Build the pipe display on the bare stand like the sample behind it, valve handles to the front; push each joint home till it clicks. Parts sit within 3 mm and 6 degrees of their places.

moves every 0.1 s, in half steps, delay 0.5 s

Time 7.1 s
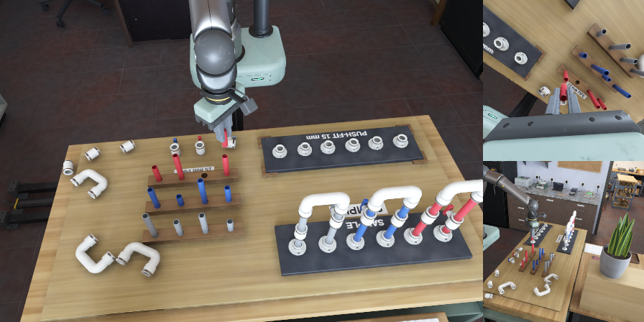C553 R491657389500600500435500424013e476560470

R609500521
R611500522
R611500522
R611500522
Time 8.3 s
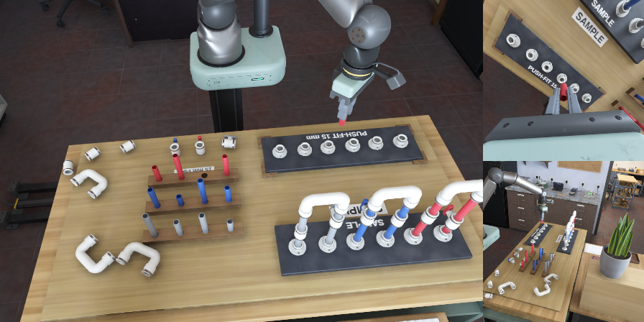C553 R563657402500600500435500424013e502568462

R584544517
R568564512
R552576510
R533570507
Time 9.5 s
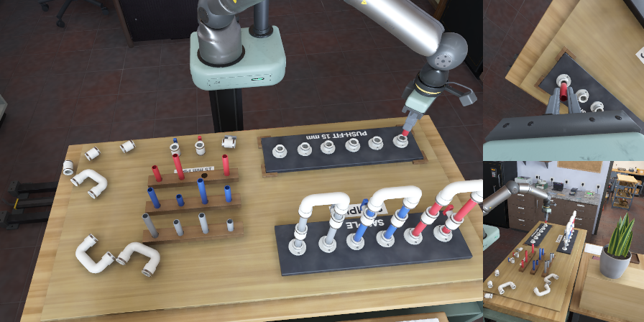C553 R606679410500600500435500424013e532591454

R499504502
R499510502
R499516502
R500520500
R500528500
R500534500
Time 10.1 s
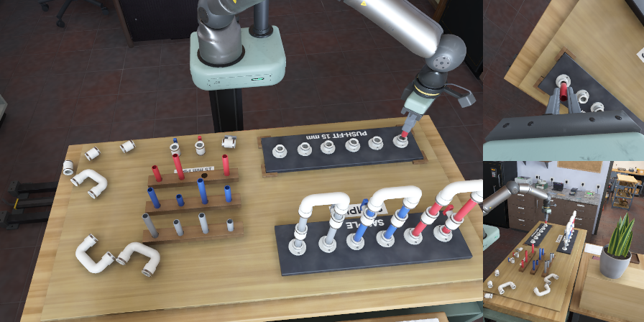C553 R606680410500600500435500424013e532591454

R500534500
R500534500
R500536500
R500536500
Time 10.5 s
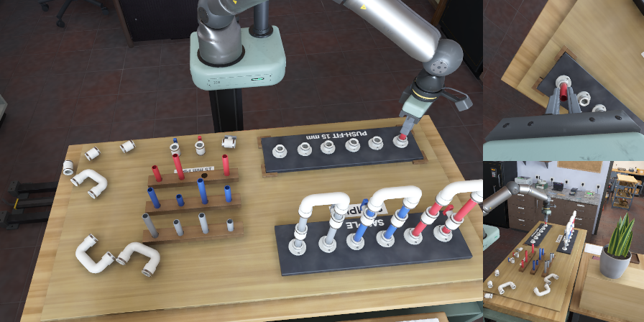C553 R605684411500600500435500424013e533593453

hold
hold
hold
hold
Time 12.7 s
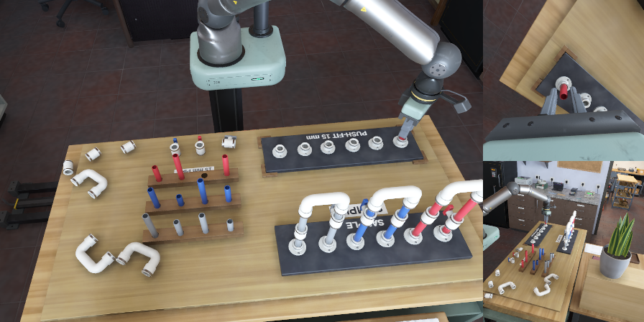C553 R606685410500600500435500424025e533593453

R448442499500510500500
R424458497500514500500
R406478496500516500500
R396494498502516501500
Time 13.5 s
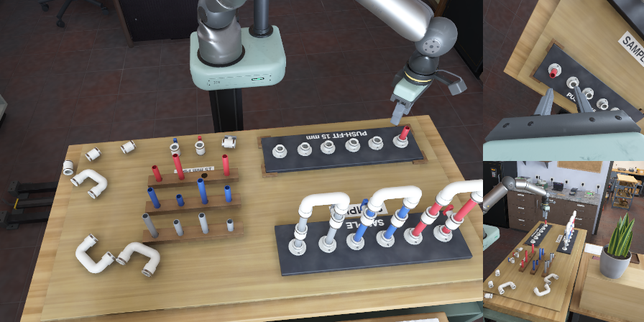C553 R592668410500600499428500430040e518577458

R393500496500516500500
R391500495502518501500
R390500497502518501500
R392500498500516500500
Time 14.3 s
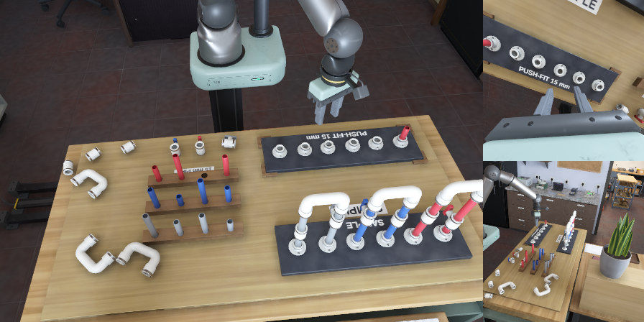C553 R544668410501600500413501451040e494561470

R390500497500518500500
R392500498500518500500
R390500497499516502500
R393502496499516502500
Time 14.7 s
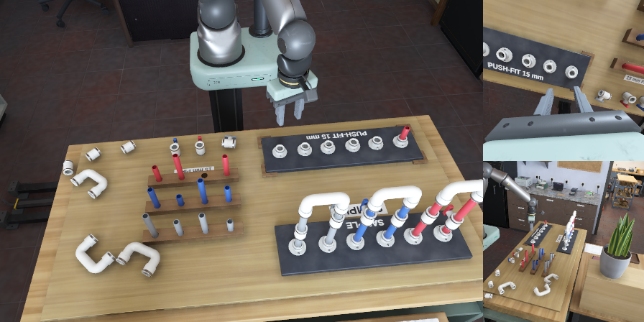C553 R520668409500600500408500462040e485557477

R397510496502516501500
R406526496502516501500
R419546499500516500500
R439556499500514500500
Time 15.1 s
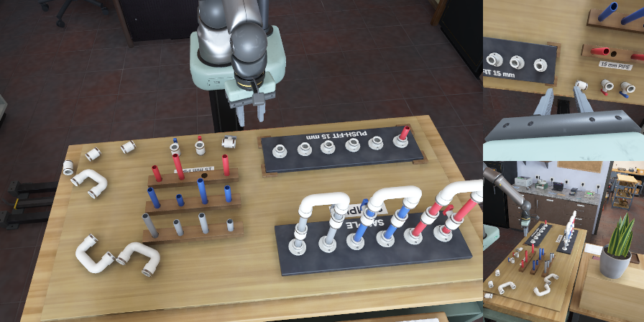C553 R495668409501600500403501474040e479556481

R460560498499510502500
R476550498499506502500
R489532499500504500500
R496514500
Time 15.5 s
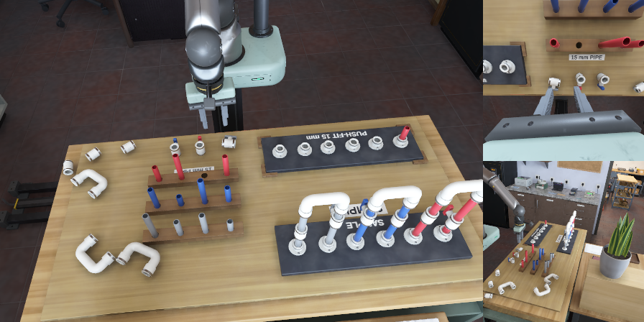C553 R474672409501600500401501486040e475557478

R499504502
hold
hold
hold
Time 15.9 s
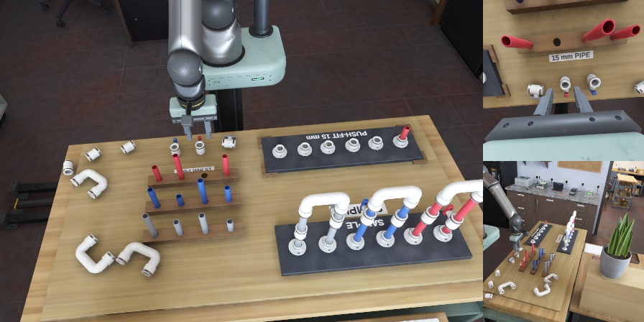C553 R465684408500600500400500493040e472560470

hold
R501508498
R501516498
R500526500499498502500
R500534500
R500536500
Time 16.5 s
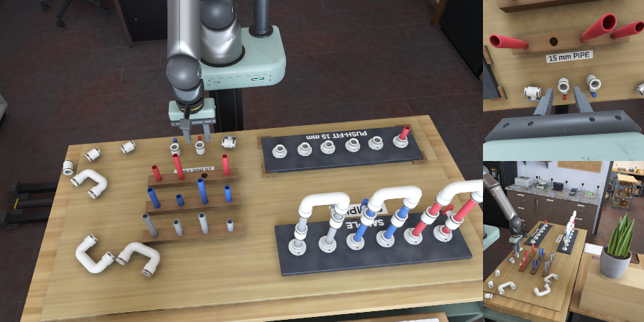C553 R465685409501600500400501494040e472560470

R500534500
R500524500
R500516500
hold
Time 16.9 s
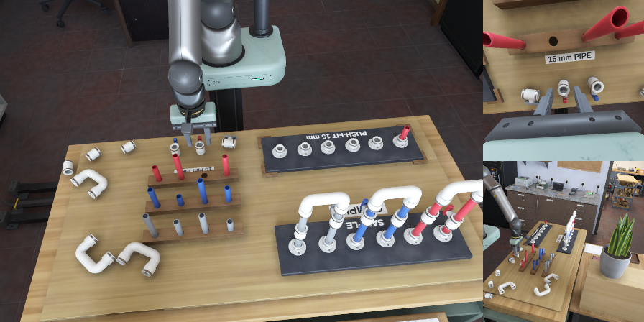C553 R465690408500600500400500493040e472562466

hold
R501500498500500500460
hold
R500500500
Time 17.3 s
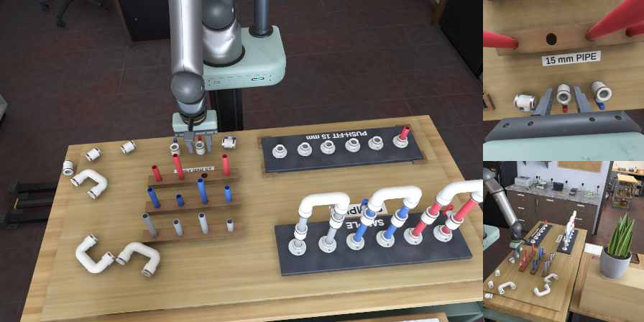C553 R465696408500600500400500493040e471564462

hold
hold
hold
R502490501
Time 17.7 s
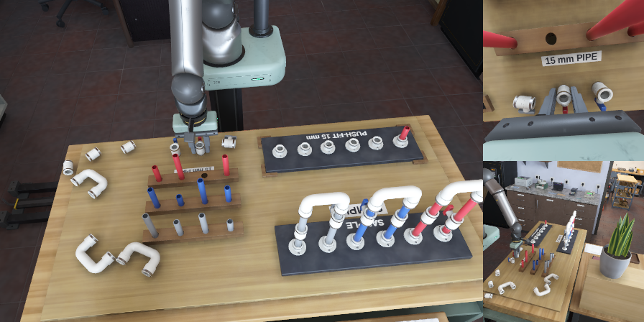C553 R465696408500600500400500493024e471564462

R506478501
R524468502
R546462500
R572466501
R592474503
R604480502
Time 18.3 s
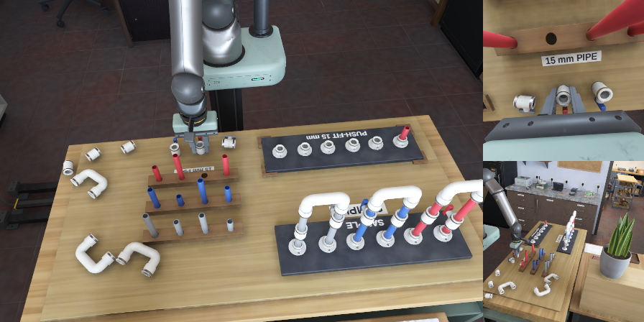C553 R466695409500600500400500493024e472563463

R608484502
R610486503
R612486504
R612486504
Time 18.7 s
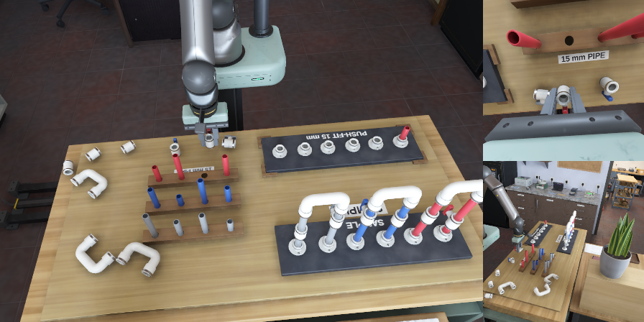C553 R478687409500600500400500493024e478560469

R610486503
R611486501
R613486502
R612486504
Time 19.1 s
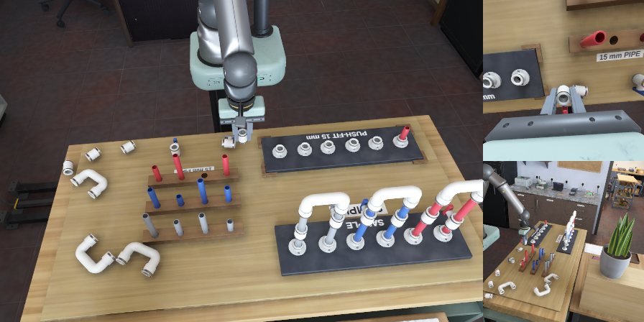C553 R502684409499600500400499493024e487560470

R610486503
R610486503
R611486501
R610486503
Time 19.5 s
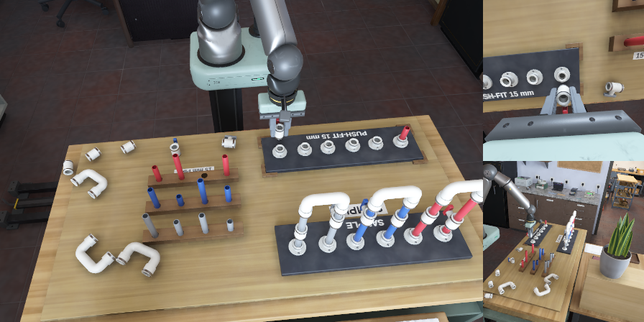C553 R523681409499600500400499493024e493561469

R610486503
R610486503
R613486502501498498500
R610486503
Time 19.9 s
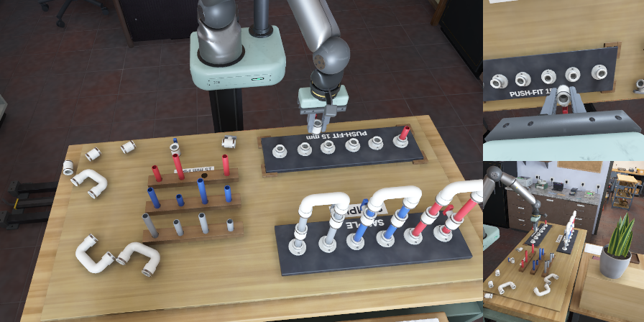C553 R551677410499600500400499493024e506566466

R608486502
R601492503
R588500502
R563510502
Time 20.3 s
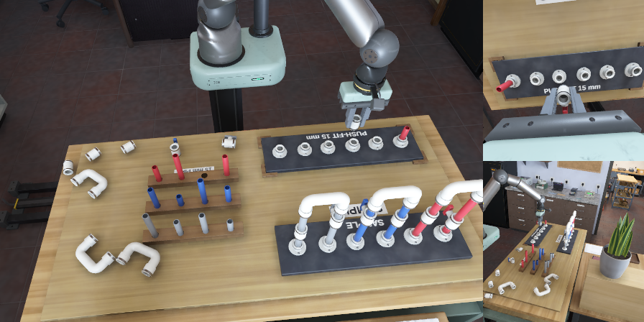C553 R575674410499600500400499493024e518574463

R540516502
R519516499
R505514498
hold
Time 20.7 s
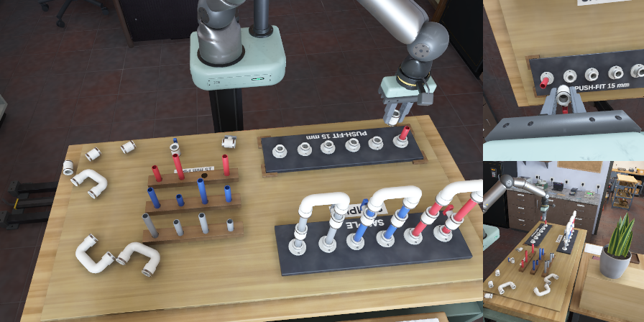C553 R598672410500600500400500492024e531585460

hold
R500500500
hold
hold
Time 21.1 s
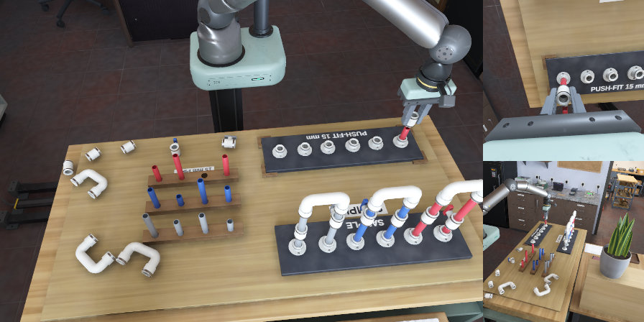C553 R606675410500600500400500492024e535589459

R499504502499502502500
R497510501499504502500
R497516501
R498522499
R500528500
R500534500
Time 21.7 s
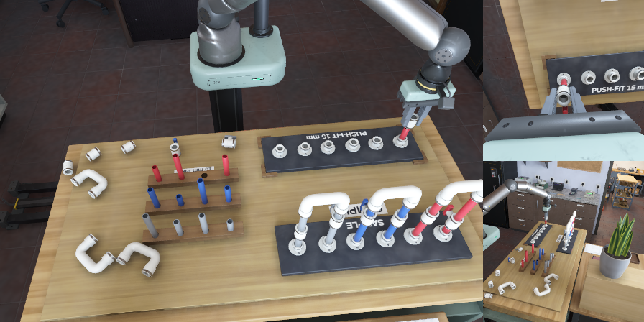C553 R606676410500600500400500493024e535589459

R500538500500500500500
R500542500
R500536500
hold
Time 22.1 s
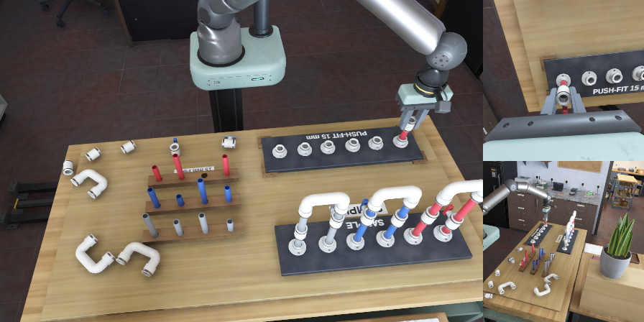C553 R605680410500600500400500494024e536590459

hold
R500516500
R500498500
R500496500
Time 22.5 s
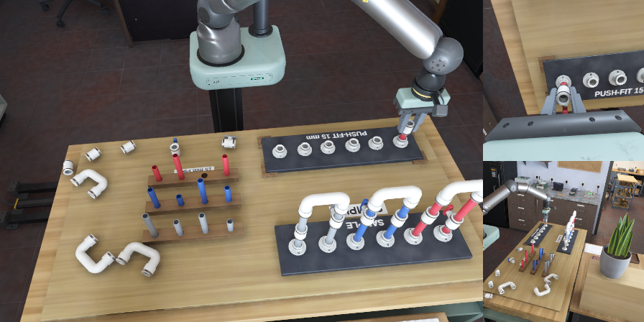C553 R605682410500600499400500494024e536591459

R500494500
hold
hold
R500494500500500500511
hold
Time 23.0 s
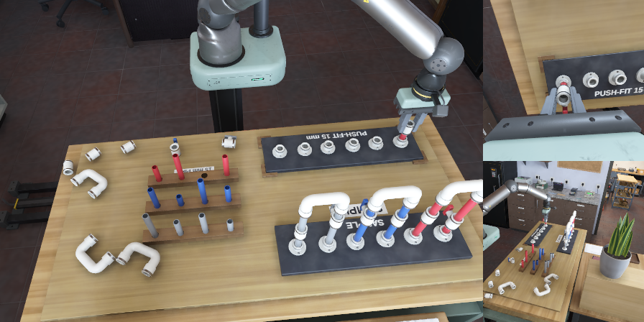C553 R605682410500600500400500494024e536591459

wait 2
R500496500
R499484502
R497462501
R495440497
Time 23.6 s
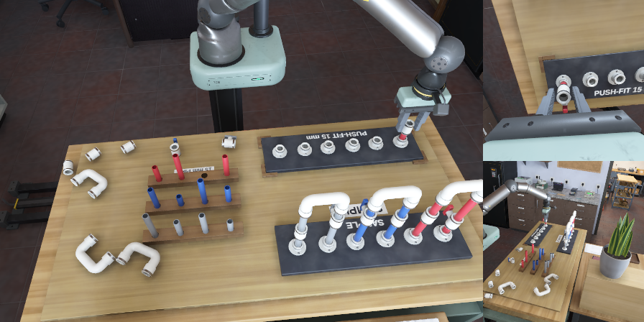C553 R605681410500600499400500494035e536590459

R481432489500500500495
R460442481
R436464472
R416486461
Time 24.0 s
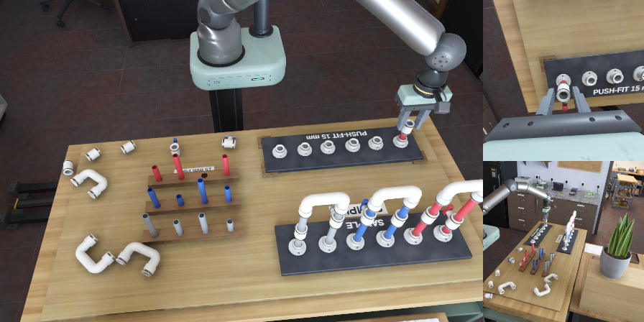C553 R605678411500600500400500494035e536590459

R404500454
R399506451
R398506453e442478484
R398506453
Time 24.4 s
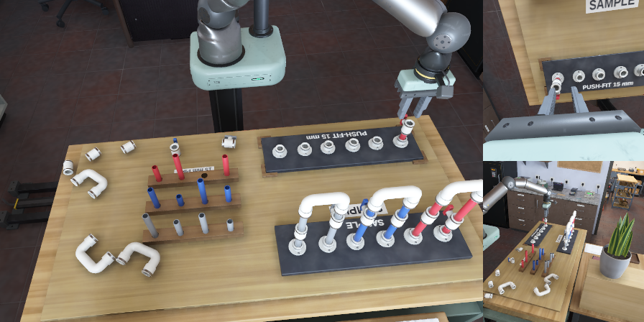C553 R597665407500600499400500494030e528582461

R398506453
R399506451
R399506451
R399506451500498500500
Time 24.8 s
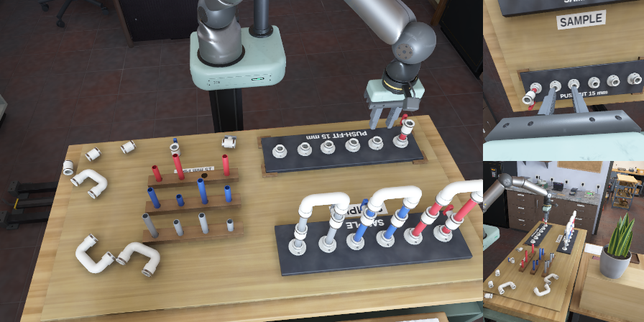C553 R575665397500600499400500494030e516576458

R400506454
R398506453
R398506453
R399506451
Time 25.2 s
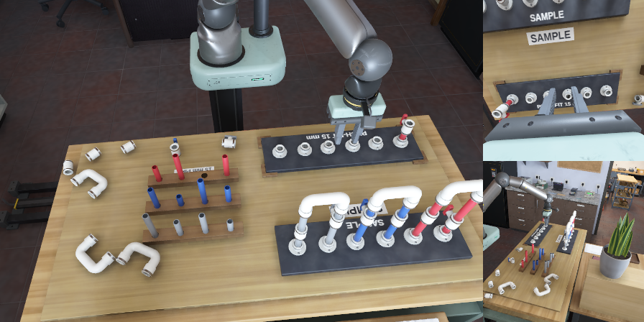C553 R552667386500600500400500494030e505573456

R399508451
R398508453
R401506452
R399504451
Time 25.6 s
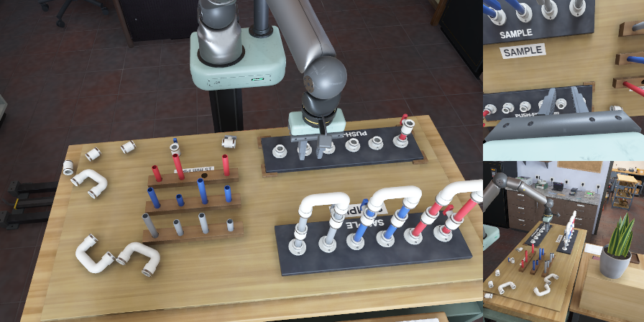C553 R530668377500600500400500493030e496573452

R398506453
R398506453
R399508451
R399506451
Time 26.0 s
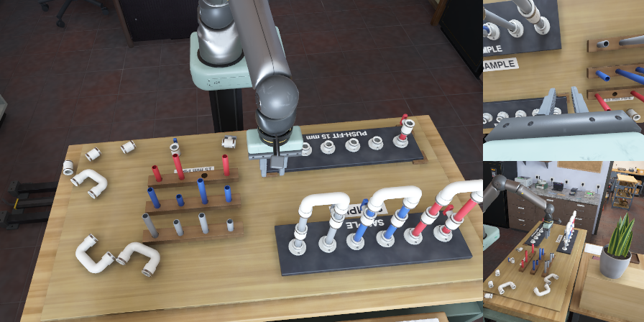C553 R507669366500600500400500493030e487575447

R400506454
R401508455
R415512460
R433516468
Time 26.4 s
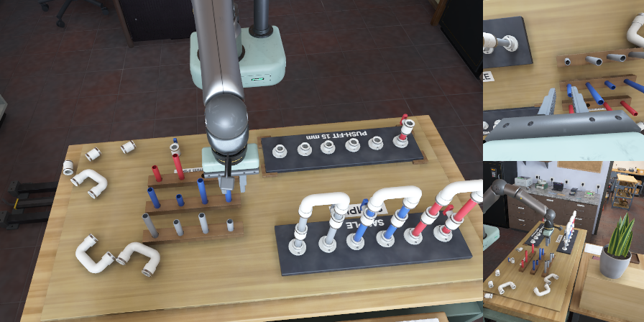C553 R485671356500600500400500493030e478580441

R457518479
R478516490
R493510496
hold
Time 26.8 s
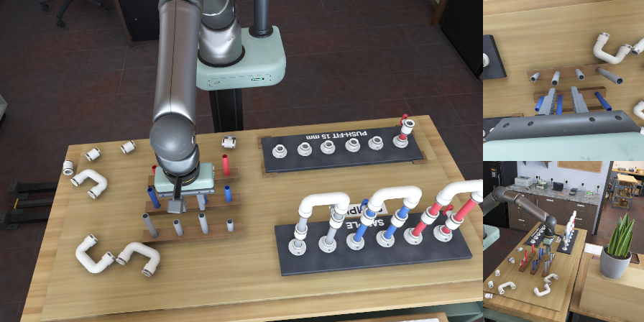C553 R464673347500600500400500493030e469589434

hold
hold
hold
hold
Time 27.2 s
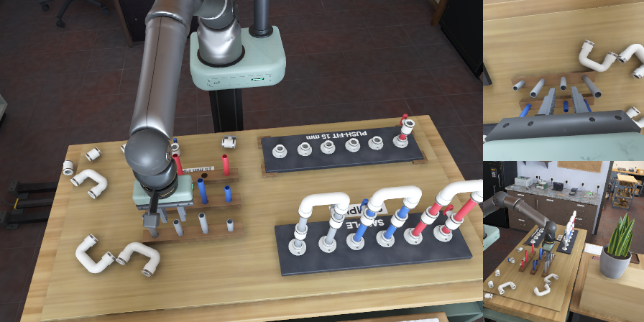C553 R457676344500600500400500493030e466593431

R502510501502498501500
R502520501
R500534500
R499540502
R500534500
R502522501
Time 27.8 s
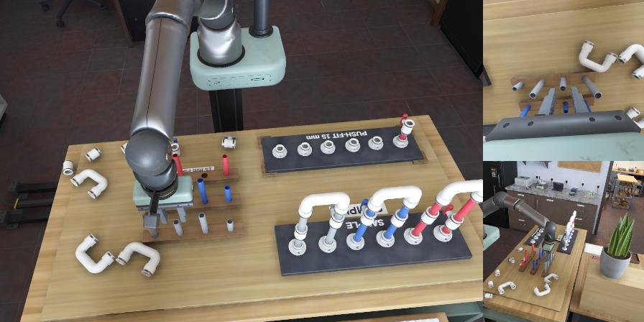C553 R458676344500600500400500492030e466594431

R500510500
hold
R500500500
R502500501500500500470
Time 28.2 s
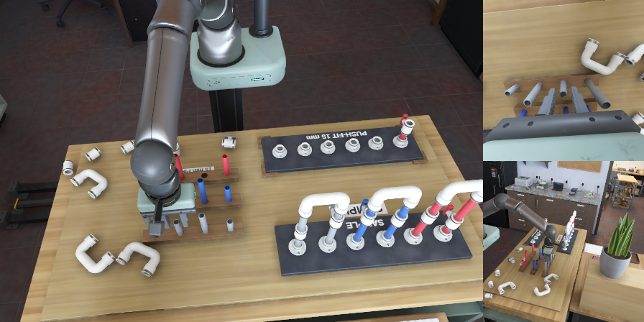C553 R458684344500600501400500492030e466596429

hold
hold
hold
hold
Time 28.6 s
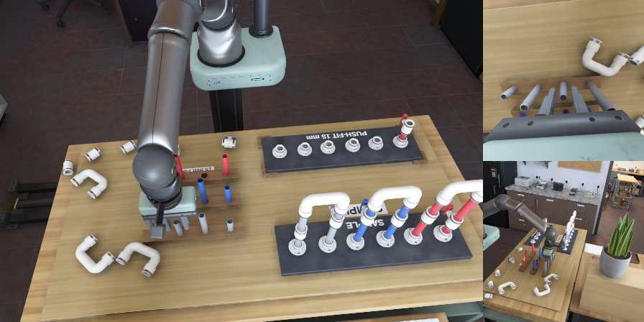C553 R458685344500600500400500492030e466597429

hold
R500488500
R500472500
R502448501
R504426505500502500500
R512410511500504500500
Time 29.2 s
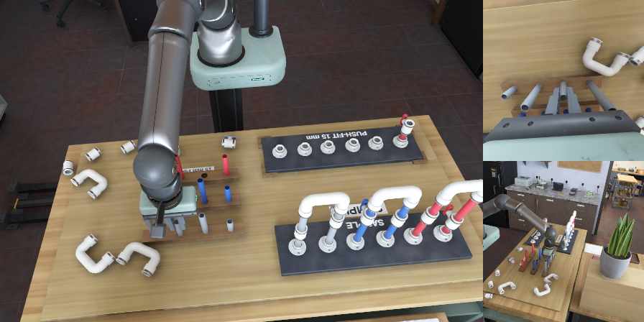C553 R458685344499600500400500492013e466596429

R521404520500508500500
R532412533500512500500
R546426546501514498500
R560450558501514498500
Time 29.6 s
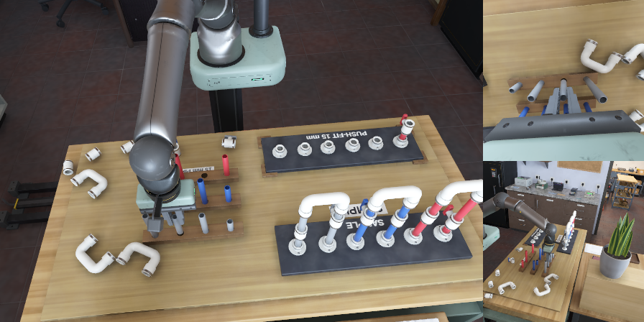C553 R458675344500600500400500493013e467592431

R569472565502516501500
R574486573502516501500
R577496576500514500500
R579500577500516500500
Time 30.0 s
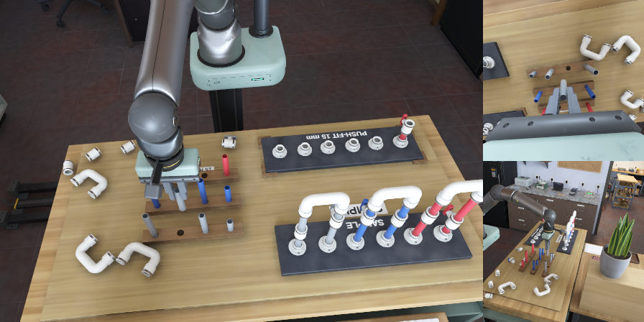C553 R465656351500600500400500501013e471581440

R579500577501516498500
R579500577501516498500
R579500577500516500500
R580502575502514501500
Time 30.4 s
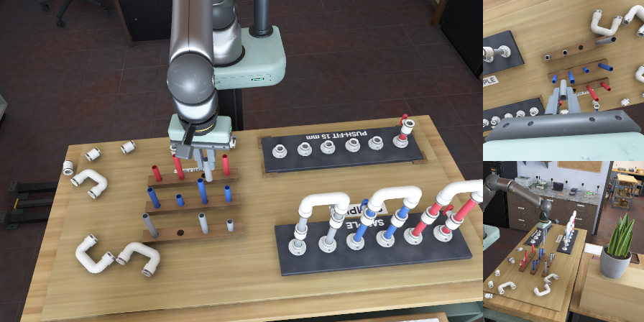C553 R482652367500600500401500512013e478569454

R576508574502514501500
R568526567501516498500
R560544558501516498500
R547564547500514500500
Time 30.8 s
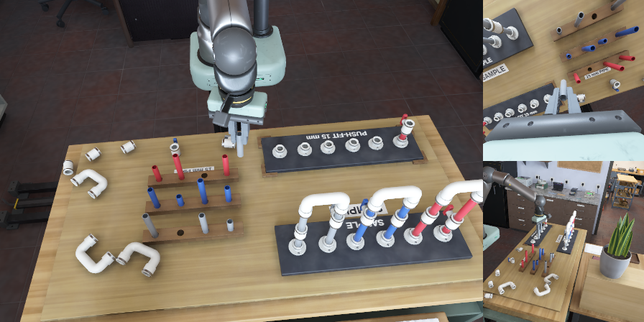C553 R499652383500600500403500525013e484562467

R537574536500512500500
R524568522500508500500
R514554512500506500500
R508536507
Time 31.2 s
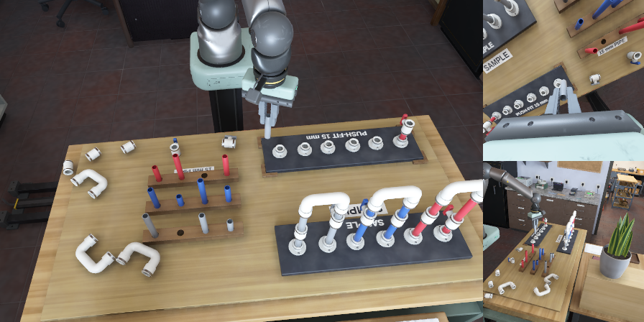C553 R514657398500600500407500536013e488559474

R501520503
R500508500
hold
hold
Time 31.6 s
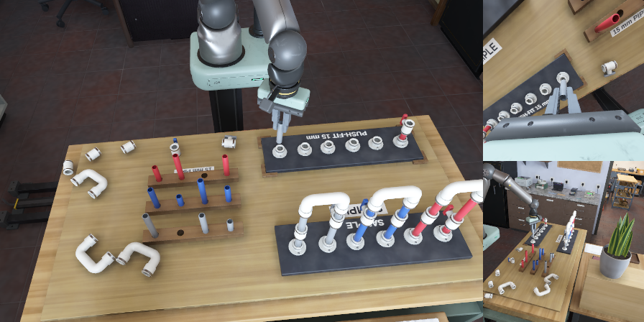C553 R521672404499600500410499543013e492561471

hold
hold
hold
hold
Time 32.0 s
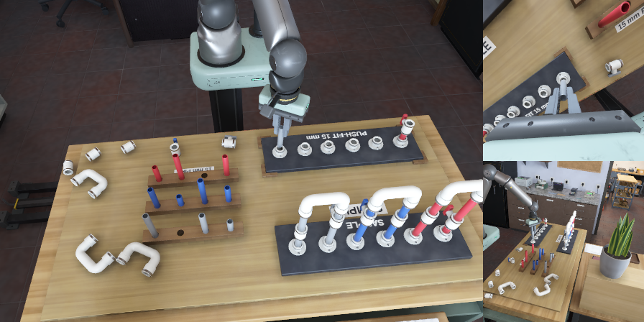C553 R521675404500600500410499543013e492561470

R498500499
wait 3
R499504502499500497500
R499510502
R499516502
R500520500
R500528500
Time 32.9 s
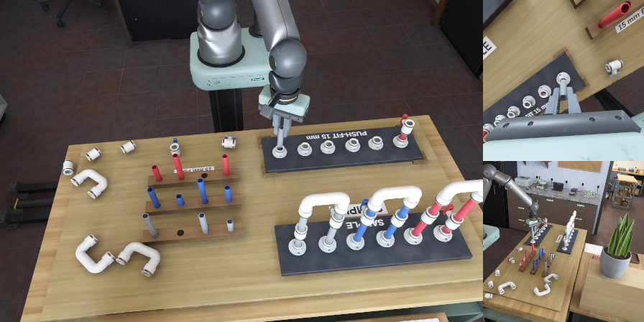C553 R521675404500600500410499543013e492561470

R500534500
R500532500
R500534500
R498534499
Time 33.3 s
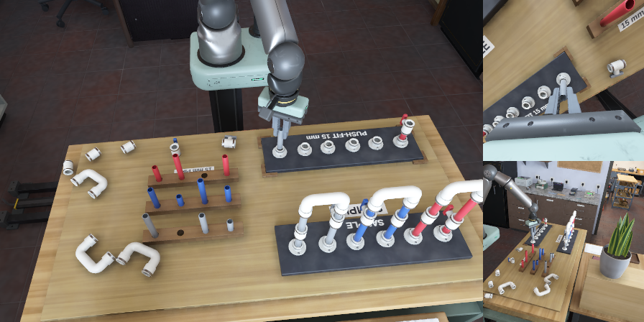C553 R521678404501600500410501543013e492562469

hold
R499534502
hold
R500530500
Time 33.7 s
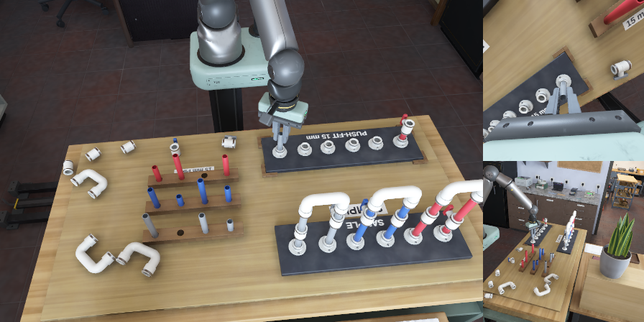C553 R521681404501600500410501543013e493563466

R498514499
R497498501
R499494502
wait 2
R498492499501500498512
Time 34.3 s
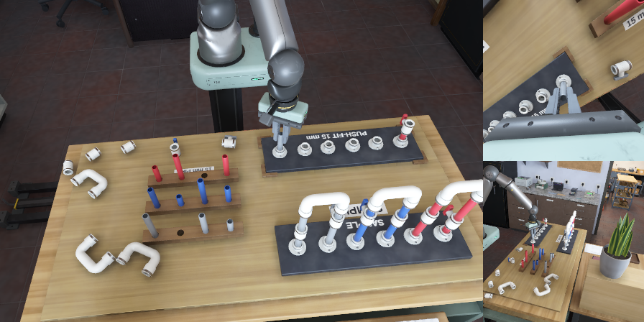C553 R521681404500600500410501543013e493563467

hold
R499496502
hold
R500494500
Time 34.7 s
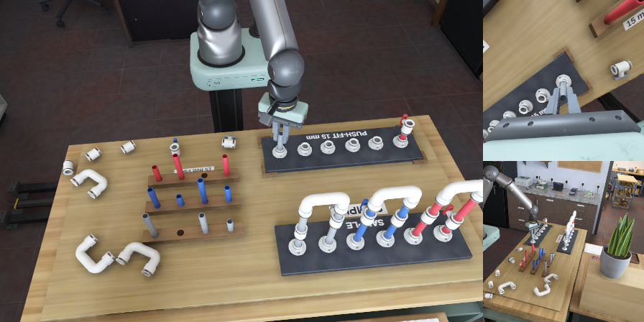C553 R521681404501600499410501543013e493563467

R500480500
R496460500
R486436501499502502500
R462432502498506504515
